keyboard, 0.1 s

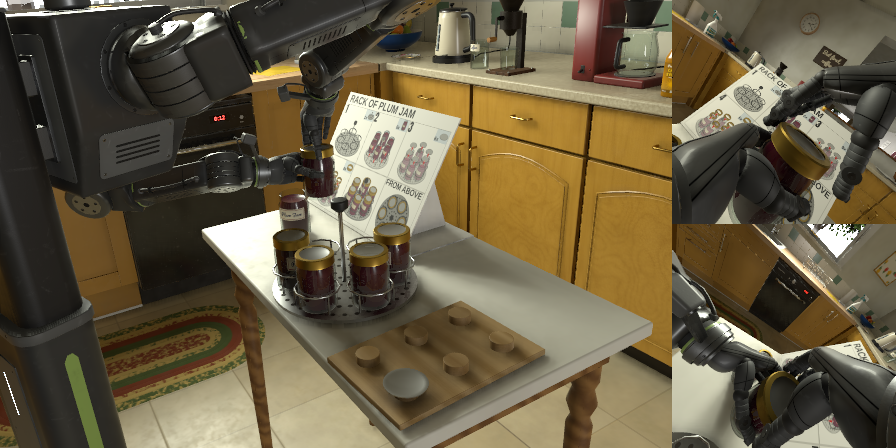R -66 314 1135, 0 100 -3, -26 3 97, 81, tips 12 -8 104, 18 86 105, 4 86 106, -11 87 102, -23 85 87. L -48 356 1135, 94 18 -28, -28 0 -96, 55, tips 13 -4 105, 17 -72 105, 3 -73 106, -11 -74 103, -24 -76 91. Base. Camera 532, -3 39 92, 100 7 0

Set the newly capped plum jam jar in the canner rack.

R> d1 s1 q9 L> a1 s1 e4 x15
